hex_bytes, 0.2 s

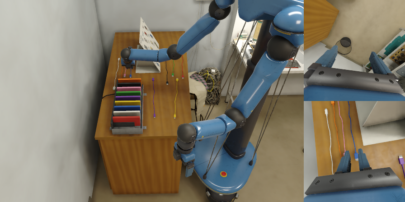R -179 1077 1530, 0 84 55, 100 -1 1, 25. L 125 987 636, 0 100 0, 42 0 -91, 94. Base. Camera 1915, -1 68 73, 100 1 0

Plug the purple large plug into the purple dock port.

7A57FD88C800800800BC4800800800800800800000800800800
